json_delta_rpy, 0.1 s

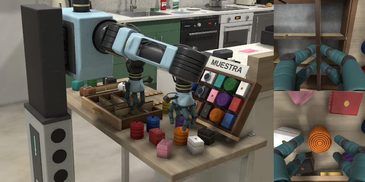R 331 -274 87, 0 0 -100, 0 100 0, 55, tips 19 -36 131, 19 35 131, -19 35 131, -19 -35 131. L 304 15 68, 2 5 -100, -1 -100 -5, 0, tips 19 6 130, 19 -9 131, -19 -9 130, -19 7 130. Base. Camera -555 -1282 662, 53 79 -32, 83 -55 1

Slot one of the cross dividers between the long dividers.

{"right": {"grip": 0.50}, "left": {"position": {"x": 0.0, "y": -0.2, "z": -2.6}}}
